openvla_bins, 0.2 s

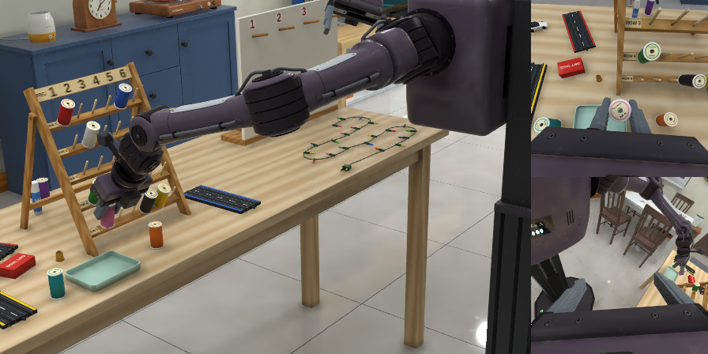R 196 -317 1833, -17 81 -56, -95 -28 -12, 110. L -329 69 1691, -45 56 70, 71 -26 66, 29. Camera 782, -4 -93 -36

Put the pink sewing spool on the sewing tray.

128 128 128 128 128 128 255 121 153 118 117 118 107 0
